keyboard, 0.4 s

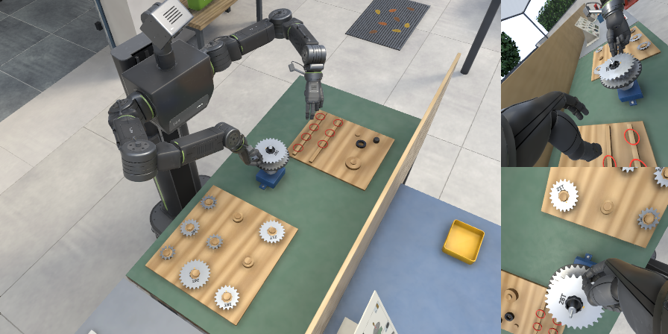R -1 1084 928, 78 38 49, -30 92 -24, 0, tips 19 58 91, 19 63 105, 3 62 106, -8 27 57, -17 28 51. L 169 1047 1096, 0 100 0, 1 0 100, 49, tips 13 -9 104, 20 -70 105, 5 -70 105, -8 -33 55, -18 -33 50. Base. Camera 1259, -3 78 63, 100 4 0

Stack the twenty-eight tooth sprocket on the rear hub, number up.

R> d1 f4 w2 k2 j3
